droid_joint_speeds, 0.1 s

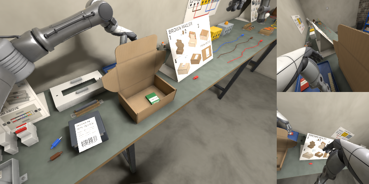R joints 73 84 -23 95 -95 101 -152, 551 -375 399, 0 0 -100, 100 0 0, 104, tips 9 -10 133, 25 112 135, 7 113 135, -11 113 131. L joints 82 37 -57 83 97 -66 14, 703 -25 181, -27 -15 -95, -60 80 4, 99, tips 9 6 134, 25 -108 135, 7 -109 135, -11 -109 132. Torso joints 648. Base. Camera 136 -9 507, 68 -6 -73, -9 -100 0

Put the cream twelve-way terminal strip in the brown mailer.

[0.01, 0.00, 0.00, 0.00, 0.00, 0.00, 0.00, 0.00, 0.000, 0.000, 0.000, 0.000, 0.000, 0.000, 0.000, 0.000, 0.000, 0.000, 0.000, 0.000, -0.24, -0.09, -0.24, -0.03, -0.13, 0.31, -0.14, 0.05, 0.000, 0.000, 0.000, 0.000, 0.000, 0.000, 0.000, 0.000, 0.000, 0.000, 0.000, 0.000, -0.002, 0.000, 0.000, 0.00]
